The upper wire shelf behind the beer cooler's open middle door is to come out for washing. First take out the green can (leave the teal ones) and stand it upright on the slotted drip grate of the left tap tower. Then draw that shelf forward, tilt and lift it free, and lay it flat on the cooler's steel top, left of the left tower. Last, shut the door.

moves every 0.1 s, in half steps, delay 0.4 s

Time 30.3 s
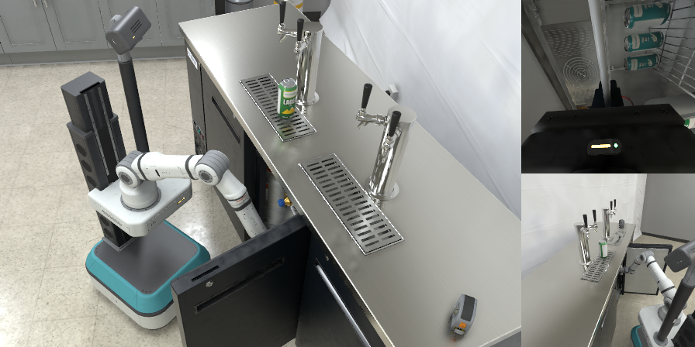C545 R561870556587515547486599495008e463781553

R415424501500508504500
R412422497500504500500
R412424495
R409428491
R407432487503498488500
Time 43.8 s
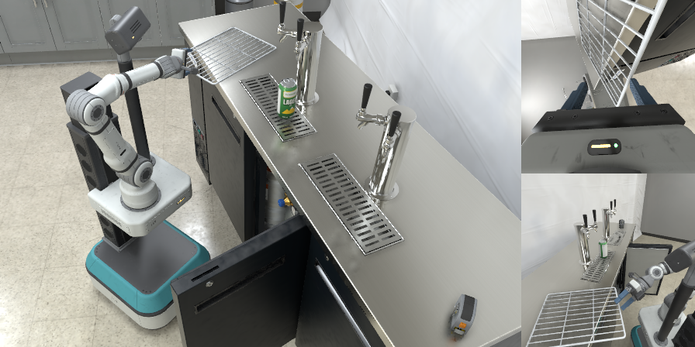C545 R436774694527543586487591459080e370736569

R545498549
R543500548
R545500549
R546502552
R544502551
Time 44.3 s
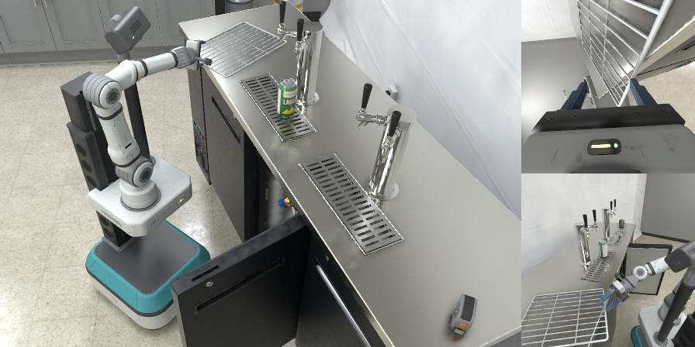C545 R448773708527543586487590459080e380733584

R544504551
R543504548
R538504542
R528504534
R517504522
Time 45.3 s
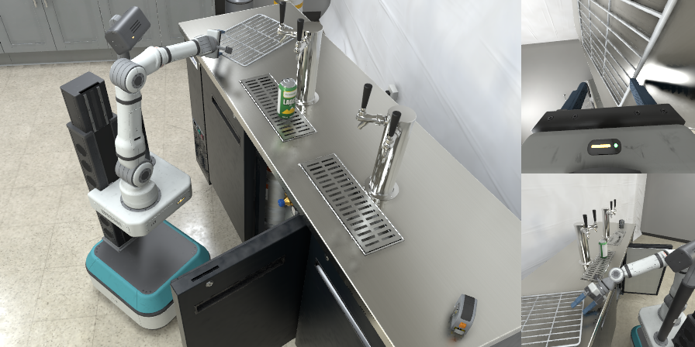C545 R466772727527543586487590459079e395734604

R496484465500500500460
R494472437500500500460
R497464418500500500460
R505470400497504501460
R516476390495506504460
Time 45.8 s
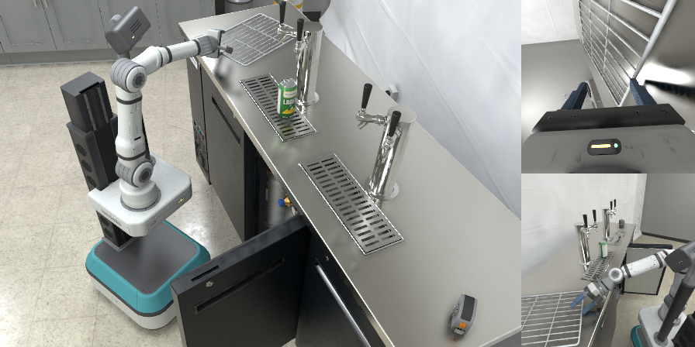C545 R466772725527543586487590459080e393733601

R523486387492508505460
R530492387491510506460
R533496386489512507460
R535498386489514507500
R535502386487516506500
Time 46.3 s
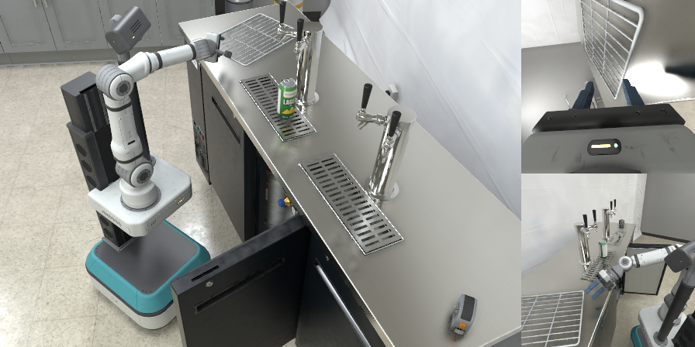C545 R467765702528545585485589458044e382732588

R537504384486516508500
R535504383486516508500
R535504383486516508500
R534504385486516508500
R535504383485518509500
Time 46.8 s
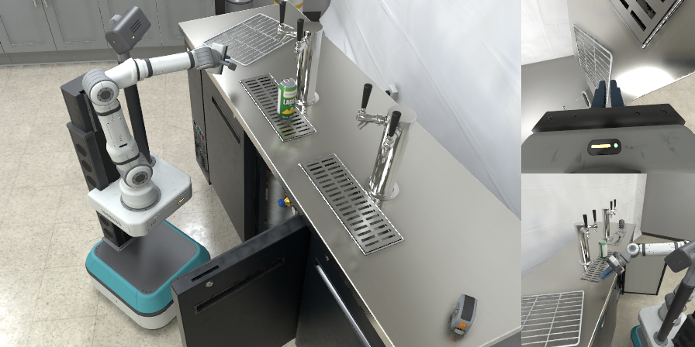C545 R476764673535554577475584452000e373733585

R533504382485518509500
R529504381485518509500
R529504381486518508500
R529506381486518508500
R527506380486518510500
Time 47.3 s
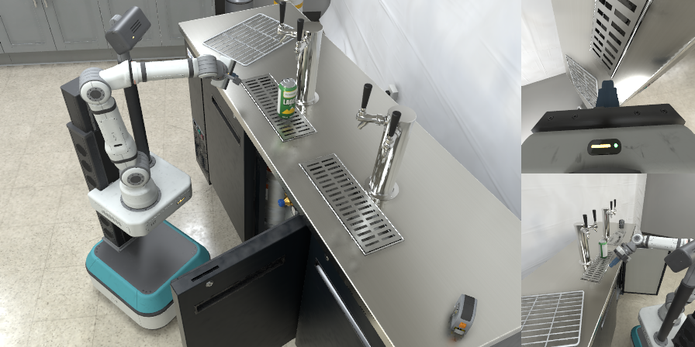C545 R485765643541565564462576447000e370734589

R525506379486516510500
R524504378486516508500
R524504378486518508500
R521504379488518509500
R521506379486516510500
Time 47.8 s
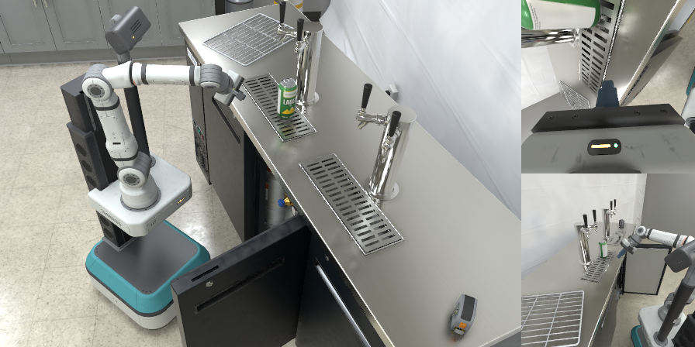C545 R492766613544575550448566446000e375733592

R519506378485516509500
R518504379486516508500
R515504380489516507500
R515506377488518509500
R513506376488516509500
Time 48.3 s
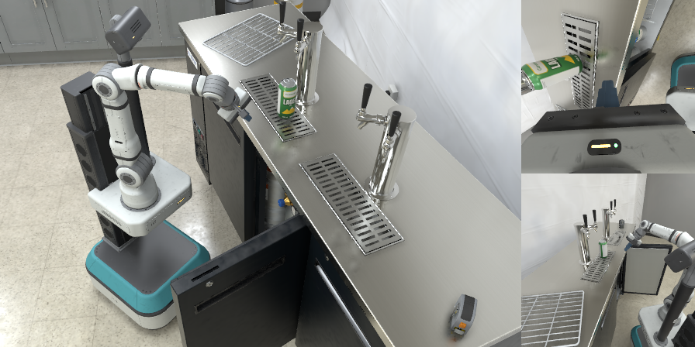C545 R497767583543583535436556447000e386732591

R512506378486516508500
R512508378489516507500
R509508379489516507500
R507508378489516507500
R505508381487516506500
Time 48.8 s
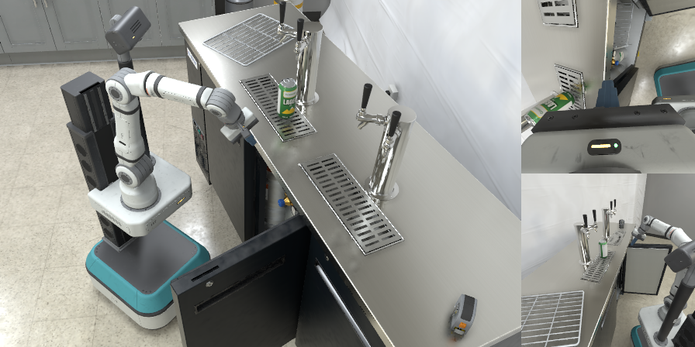C545 R500768552541589520425546452000e398733584

R505508381487516506500
R504510380487514506500
R502512379489514507500
R499514380487516506500
R499514380487516506500
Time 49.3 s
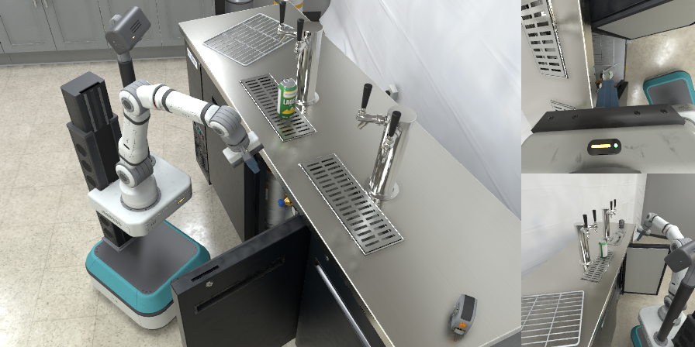C545 R503770521538592505417536459000e410738572

R498516381487516506500
R496522380488516504500
R494526384486514503500
R492530384486514503500
R491538389486516503500
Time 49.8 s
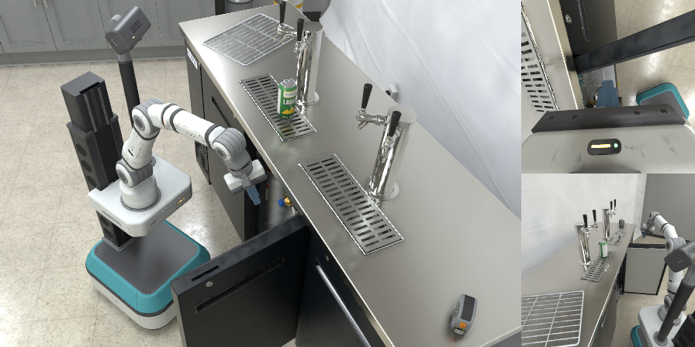C545 R503773490532594491410528467000e422746555

R491554396486514503500
R492566410487512502500
R494580437492508502500
R498588466494506501500
R498588487
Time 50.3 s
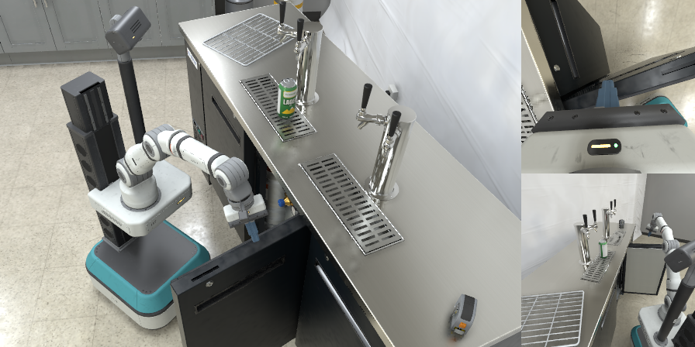C545 R502781461527594477405521477000e429759539

R498580499
R499562502
R499542502
R499520502
hold
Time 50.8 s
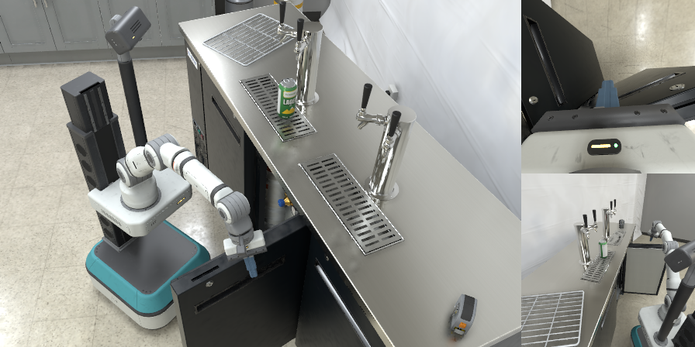C545 R501802449524592470404519481000e428759538

R500500500
hold
hold
hold
R488498519
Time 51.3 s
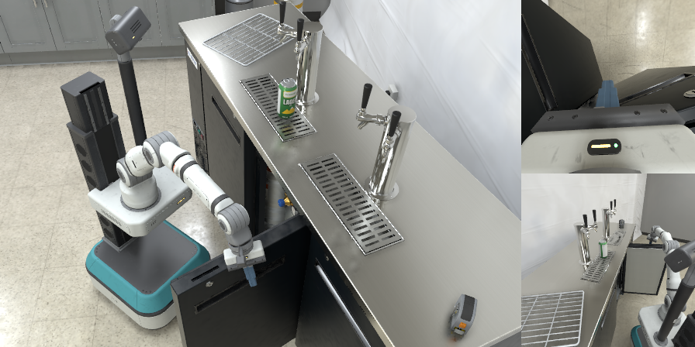C545 R501810449524592470404519481000e428759539

R475498536
R458496556502500501500
R449498567503498502500
R443500580
R439500591503496502500
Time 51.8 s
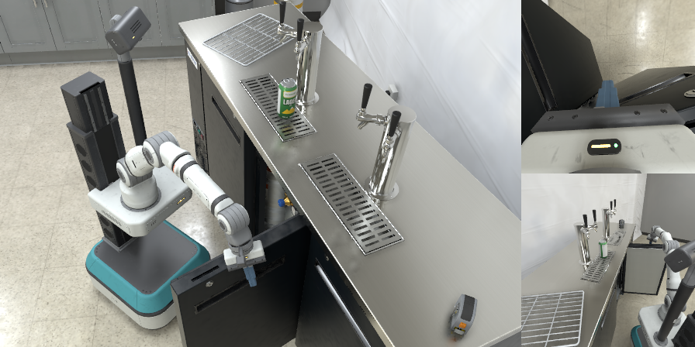C545 R499811451524592470404519481000e426755542

R445500593503496502500
R454500594503494502500
R462498599502492504500
R468498600502490504500
R477498601503486502500
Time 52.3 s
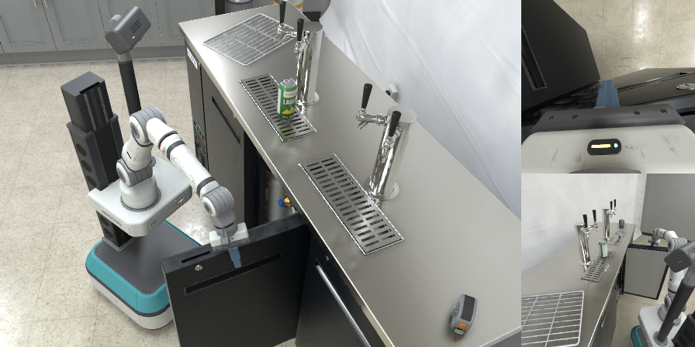C545 R486810470524593473404518479000e412742559

R484498603503484502500
R492500603503478502500
R500500603502474501500
R504498592502468501500
R510498579502466501500
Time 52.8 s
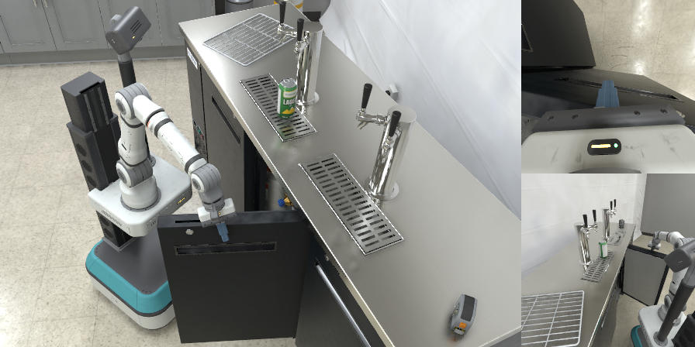C545 R478810495524594477406517471000e400735576

R514500565502464501500
R516500562502464501500
R518498558500464500500
R521500558500466500500
R524500560500464500500
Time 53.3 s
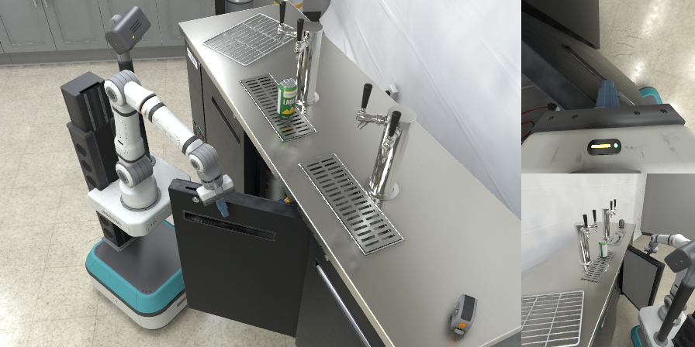C545 R478810518527595484416516448000e392733586

R525500558501464498500
R529500556500466496500
R530500554501468491500
R531500552501470484500
R531502549501472479500
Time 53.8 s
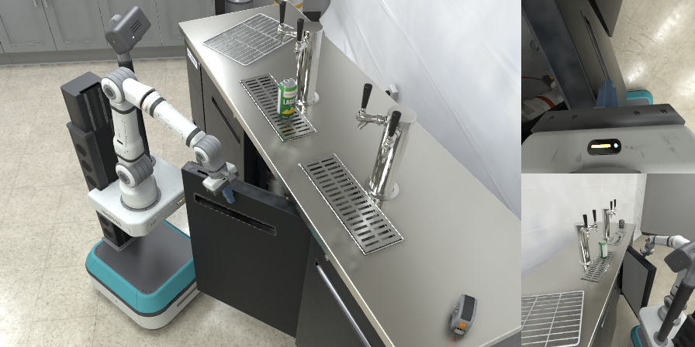C545 R483810534531595494437515424000e391733588

R531502545501476475500
R533504542503480472500
R536504541504484467500
R537504539505486465500
R538502538507490466500
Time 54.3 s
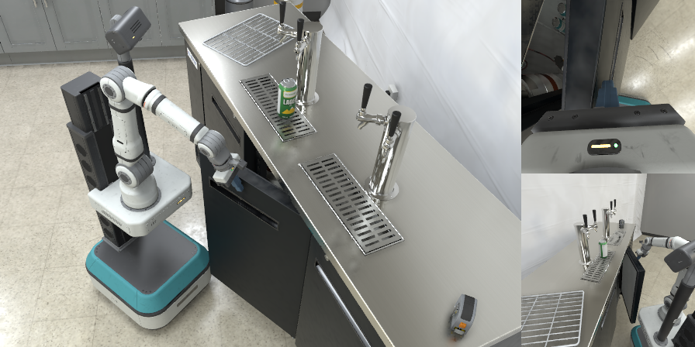C545 R491811547542591503462521410000e389732589

R539502536506494468500
R540502534505496473500
R538504530505498477500
R535502524503498483500
R530500521503498488500
